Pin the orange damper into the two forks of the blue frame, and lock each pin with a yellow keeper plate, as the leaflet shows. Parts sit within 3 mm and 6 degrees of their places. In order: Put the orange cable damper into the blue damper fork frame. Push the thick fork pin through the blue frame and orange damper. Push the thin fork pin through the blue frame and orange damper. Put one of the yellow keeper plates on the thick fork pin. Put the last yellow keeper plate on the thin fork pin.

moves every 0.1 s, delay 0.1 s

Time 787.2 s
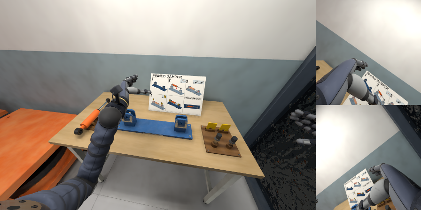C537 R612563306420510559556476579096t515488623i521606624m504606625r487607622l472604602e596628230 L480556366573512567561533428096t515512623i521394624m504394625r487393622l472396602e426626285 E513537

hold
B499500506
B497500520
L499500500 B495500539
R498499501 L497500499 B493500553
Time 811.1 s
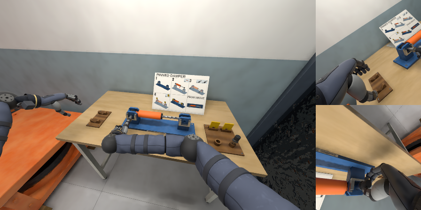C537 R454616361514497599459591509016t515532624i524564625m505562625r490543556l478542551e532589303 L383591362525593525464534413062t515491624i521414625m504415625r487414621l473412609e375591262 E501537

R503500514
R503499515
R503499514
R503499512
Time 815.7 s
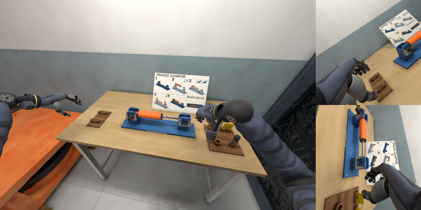C537 R564596341537590523445501584029t515525624i524569625m506569625r490540566l479539560e613598275 L383591362525593526464534413062t515491624i521414625m504415625r487414621l473412609e375591262 E501537

R542503498499525512500
R542504498499525512500
R541505498499524512500
R541504497499524512500
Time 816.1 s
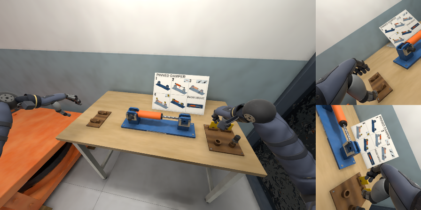C537 R581598339525596510479496598029t515525624i524569625m506569625r490540566l479539560e619598264 L383591362525593526464534413062t515491624i521414625m504415625r487414621l473412609e375591262 E501537

R542504497499524512500
R542504497499525512500
R542505497499525512500
R537512498499522510500
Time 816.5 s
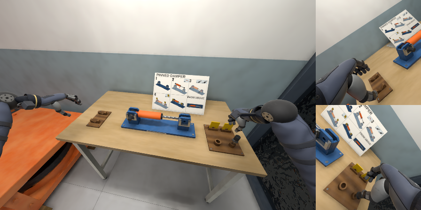C537 R599600338508600502517497599029t515525624i524569625m506569625r490540566l479539560e622599256 L383591362525593526464534413062t515491624i521414625m504415625r487414621l473412609e375591262 E501537

R531521498499518508500
R519524499500511505500
R507523499
R500515500
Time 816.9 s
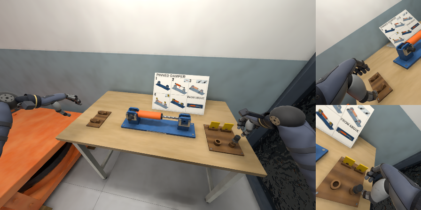C537 R607609337500600500534500594029t515525624i524569625m506569625r490540566l479539560e621603250 L383591362525593525464534413062t515491624i521414625m504415625r487414621l473412609e375591262 E501537

hold
hold
hold
R500509499499500500500
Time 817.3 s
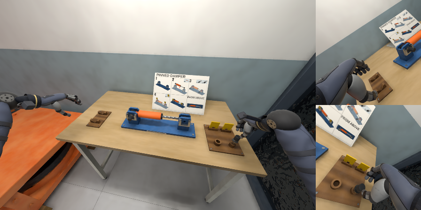C537 R607610337500600501534499594029t515525624i524569625m506569625r490540566l479539560e621604249 L383591362525593526464534413062t515491624i521414625m504415625r487414621l473412609e375591262 E501537

R500519498
R500523499
R500520499t500504500i500496500m500496500
R499512500t500505500i500495500m500495500
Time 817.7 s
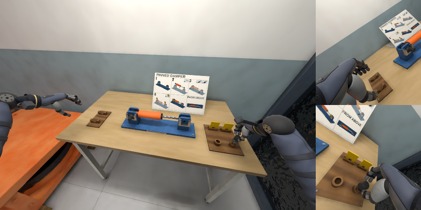C537 R607619337500600500534500594028t515525624i524568625m506568625r490540566l479539560e620607245 L383591362525593525464534413062t515491624i521414625m504415625r487414621l473412609e375591262 E501537

R500504500t500505500i500495500m500495500
R500500500t500505500i500495500m500495500
Rt500499500i500494500m500495500
Rt500504499i499498499m500498499
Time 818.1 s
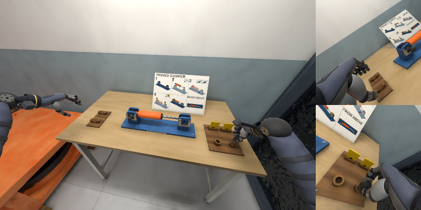C537 R607620337500600500534500594020t515528625i524563626m506563626r490540566l479539560e620607245 L383591362525593526464534413062t515491624i521414625m504415625r487414621l473412609e375591262 E501537

Rt501514496i499495498m500495497r500501498l500501498
Rt503524492i498493497m499493496r500500497l501500497
R500498500t503524492i499490497m499491496
R500490500i498489496m499489495r500500497l501501497
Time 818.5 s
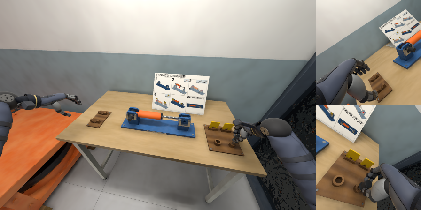C537 R607620337500600499534500594017t515531624i524563625m506563625r490540563l479539557e620607245 L383591362525593525464534413062t515491624i521414625m504415625r487414621l473412609e375591262 E501537

R500481500i498488496r500500497l501500497
R499474500
R496471499500499498500m500489496r500500497l500500498
R485473498499493492500
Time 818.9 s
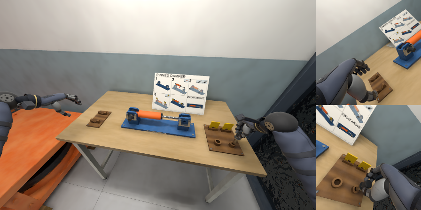C537 R606610337501600500533500594017t515531624i524563625m505563625r491540560l479539554e621604249 L383591362525593526464534413062t515491624i521414625m504415625r487414621l473412609e375591262 E501537

R473477496497487486500t502521492r500501497l500501498
R465486495496484483500
R463494495496483481500
R463499495497482481500r499501499l500501499
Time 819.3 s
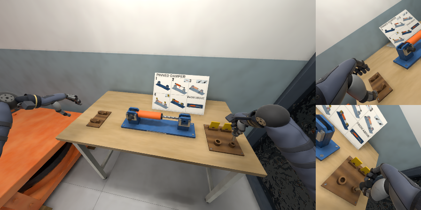C537 R594603335526597498512499599017t515531624i524563625m505563625r491541558l479540552e622598259 L383591362525593525464534413062t515491624i521414625m504415625r487414621l473412609e375591262 E501537

R465500495497481481500
R467501496497481482500
R468502497497481482500t501521493r500501499l500501499
R470504498497480482500
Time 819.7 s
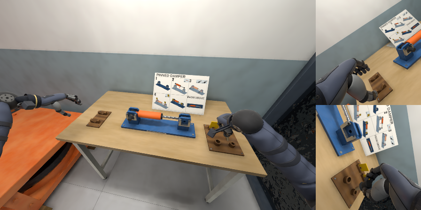C537 R580604333552586505484504599017t515531624i524563625m505563625r490541557l478541551e618598268 L383591362525593525464534413062t515491624i521414625m504415625r487414621l473412609e375591262 E501537

R473505499497480483500
R475505499497480483500
R475505499497479483500
R475505499498479484500
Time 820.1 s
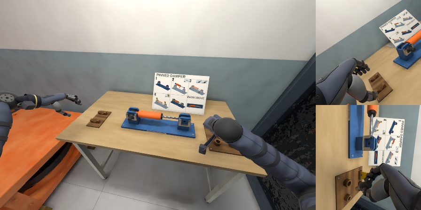C537 R570605334569570520457516589017t515531624i524563625m506563625r490542556l478542551e614597274 L383591362525593525464534413062t515491624i521414625m504415625r487414621l473412609e375591262 E501537

R476506499498480484500
R477506498498480483500
R478506499499479483500
R480507499500479484500
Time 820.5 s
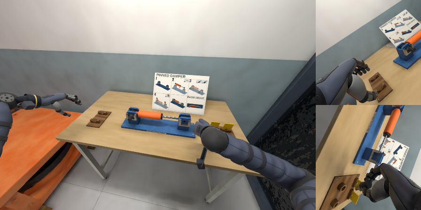C537 R560607334575552541438531572017t515531624i524563625m506563625r490542556l478542551e611597278 L383591362525593525464534413062t515491624i521414625m504415625r487414621l473412609e375591262 E501537

R481508499501479484500
R482509498502479484500
R483509499503479484500
R484509499503479484500
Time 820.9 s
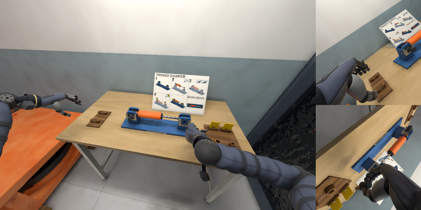C537 R551610334568533565428546552017t515531624i524563625m506563625r490542556l478542551e611597278 L383591362525593525464534413062t515491624i521414625m504415625r487414621l473412609e375591262 E501537

R485509499503478484500
R485509500503478484500
R485509500503479485500
R485509500503479485500
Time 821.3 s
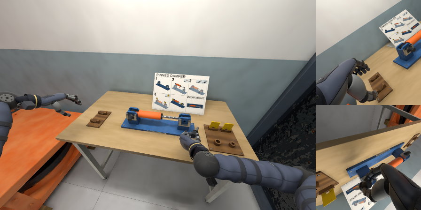C537 R544613335550515586428562531017t515531624i524563625m506563625r490542556l478542551e614595277 L383591362525593526464534413062t515491624i521414625m504415625r487414621l473412609e375591262 E501537

R486508500503479484500
R487508501503480485500t500521493r500501499
R488507502503482487500e507489501
R493505507502487491500
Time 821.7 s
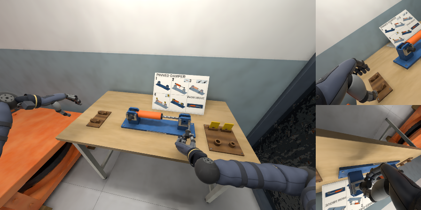C537 R537616336524502597436576514017t514531624i524563625m506563625r490543556l478542551e616591276 L383591363525593526464534413062t515491624i521414625m504415625r487414621l473412609e375591262 E501537

R498502512501492495500
R500500509
R500500503
R500499500500500500500
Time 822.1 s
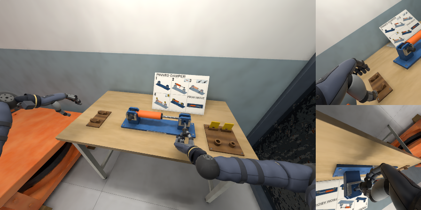C537 R536617339517500598439579511017t514531624i523563625m506563625r490543555l478542551e617589277 L383591362525593525464534413062t515491624i521414625m504415625r487414621l473412609e375591262 E501537

hold
R500500501
R501500505500498500500
R503500510501496500500
R504500512
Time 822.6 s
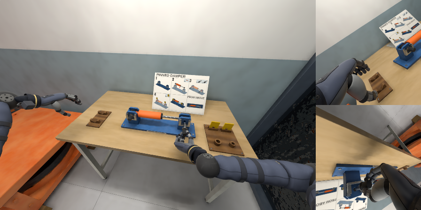C537 R537617342515500599439579509017t514531624i523563625m506563625r490543555l478542551e619588276 L383591362525593526464534413062t515491624i521414625m504415625r487414621l473412609e375591262 E501537

R503500511
R502499510
R502500510
R502500511
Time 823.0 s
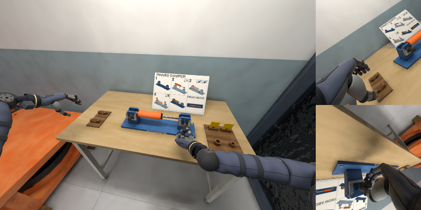C537 R538617346514499599439579509017t514531624i523563625m506563625r490543555l478542551e619586277 L383591362525593525464534413062t515491624i521414625m504415625r487414621l473412609e375591262 E501537

R502500512
R503499513
R503500515
R503500515
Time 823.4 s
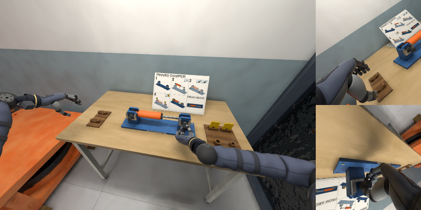C537 R539617352514499599439579509017t514531624i523563625m506563625r490543555l478542551e618585278 L383591362525593526464534413062t515491624i521414625m504415625r487414621l473412609e375591262 E501537

R502499513
R501499508
hold
hold
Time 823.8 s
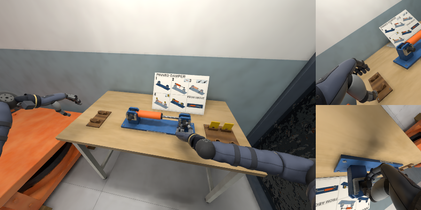C537 R539617356514500599439579509017t514531624i523562625m506563625r490543555l478542551e618585279 L383591363525593526464534413062t515491624i521414625m504415625r487414621l473412609e375591263 E501537

hold
R500500501
hold
R500500501
hold
Rt501518494i499490497m500490496
Rt500508498i499496499m500496498
Rt500499500i500501500m500501500
Rt500498500i500502500m500502500
Rt500497500i500503500m500503500
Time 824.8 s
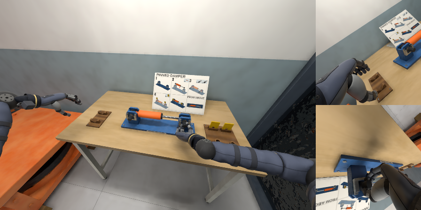C537 R539617356514499599439579509019t514529624i524564625m506564625r490543555l478542551e618585279 L383591363525593526464534413062t515491624i521414625m504415625r487414621l473412609e375591262 E501537

Ri500503500m500503500
hold
Rt500499500i500501500r500500501l500500501
R500500499t501498500i500502500m500502500r500499504l500498504
R498500491t501497500i500502500r500497505l500499503
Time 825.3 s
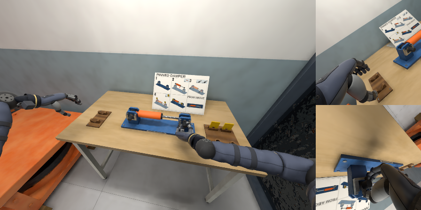C537 R539617356514499599439579509025t514527624i524567625m506567625r490543556l478542551e618585279 L383591362525593526464534413062t515491624i521414625m504415625r487414621l473412609e375591262 E501537

R497499482m501502500r500498506l500499504
R497494480498504504500i500501500
R499487486495508510500l501498504
R501480498493511516500r500500502
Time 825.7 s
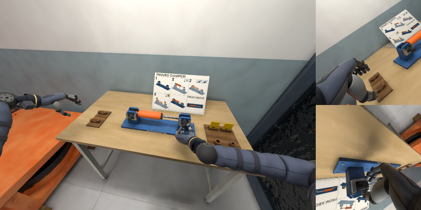C537 R538615349518502598436576510030t515524624i524569625m506569625r490540562l478541556e618586278 L383591363525593526464534413062t515491624i521414625m504415625r487414621l473412609e375591262 E501537

R503476510492514519500r500500502l501499503
R504475516491515521500r500500502
R506474518491515521500r500500502
R509473522491515520500l500500501
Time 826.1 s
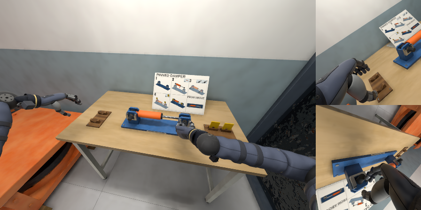C537 R540606353533522592419557516030t515524624i524569625m507569625r490540565l479539559e617583282 L383591363525593526464534413062t515491624i521414625m504415625r487414621l473412609e375591263 E501537

R507476519491515520500
R507477516491515520500
R508479514492515520500
R511482513492516520500
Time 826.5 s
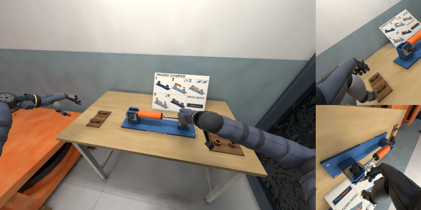C537 R544597360542546578410534528030t515524624i524569625m507569625r490540566l479539560e615580285 L383591362525593526464534413062t515491624i521414625m504415625r487414621l473412609e375591262 E501537

R514486513492516520500
R515489512492517520500
R517492510492517519500e501496500
R518493509492517518500
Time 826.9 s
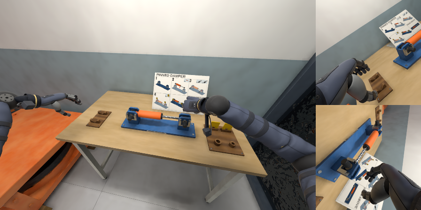C537 R549592364543567560413512548030t515524624i524569625m507569625r490540566l479539560e615579286 L383591362525593526464534413062t515491624i521414625m504415625r487414621l473412609e375591262 E501537

R519494509493518518500
R519495508492518519500
R520496508492518519500
R521498507493518518500
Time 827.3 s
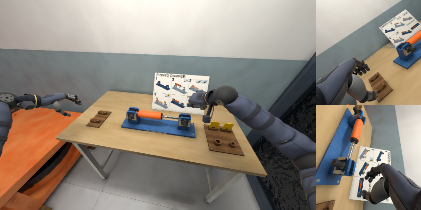C537 R557590367534585541428496569030t515524624i524569625m507569625r490540566l479539560e615579285 L383591362525593526464534413062t515491624i521414625m504415625r487414621l473412609e375591262 E501537

R523501506493518517500
R525505505493518517500
R527508503493519517500t500502500i500498500m500497500
R528511501493520517500t500504500i500495500m500495500
